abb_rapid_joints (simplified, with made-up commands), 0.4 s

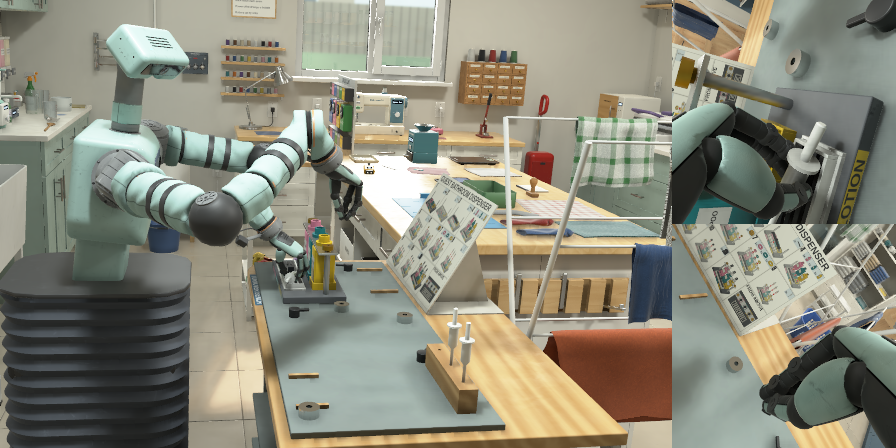R joints 59 73 -22 114 110 -102 61, 495 -263 273, 0 0 -100, 94 34 0, 0, tips 12 34 104, 20 39 105, 5 41 105. L joints 86 29 -86 116 73 -110 116, 424 -10 60, 12 27 -96, -92 40 0, 11, tips 12 -24 104, 20 -48 105, 6 -48 105. Torso joints 249. Base. Camera 209 -1785 631, 17 96 -24, 99 -16 5
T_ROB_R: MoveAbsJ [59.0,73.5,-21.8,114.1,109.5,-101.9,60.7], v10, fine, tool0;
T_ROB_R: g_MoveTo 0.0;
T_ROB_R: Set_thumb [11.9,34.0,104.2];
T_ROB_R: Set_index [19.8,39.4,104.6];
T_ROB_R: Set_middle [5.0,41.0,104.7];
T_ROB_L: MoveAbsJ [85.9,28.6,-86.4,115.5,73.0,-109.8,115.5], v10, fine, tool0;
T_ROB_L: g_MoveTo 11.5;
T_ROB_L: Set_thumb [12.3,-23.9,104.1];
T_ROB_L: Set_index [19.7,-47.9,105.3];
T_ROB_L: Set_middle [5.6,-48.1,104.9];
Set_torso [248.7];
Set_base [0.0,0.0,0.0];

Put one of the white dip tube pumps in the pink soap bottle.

T_ROB_R: Set_thumb [12.1,37.2,103.2];
T_ROB_R: Set_index [19.9,40.2,104.5];
T_ROB_R: Set_middle [4.9,39.3,103.8];
T_ROB_L: MoveAbsJ [88.5,29.7,-84.6,117.0,77.1,-111.3,115.9], v60, fine, tool0;
T_ROB_L: g_MoveTo 0.0;
T_ROB_L: Set_thumb [13.2,-31.4,102.1];
T_ROB_L: Set_index [18.7,-43.1,103.7];
T_ROB_L: Set_middle [5.2,-43.0,102.8];
Set_base [0.0,0.1,0.0];
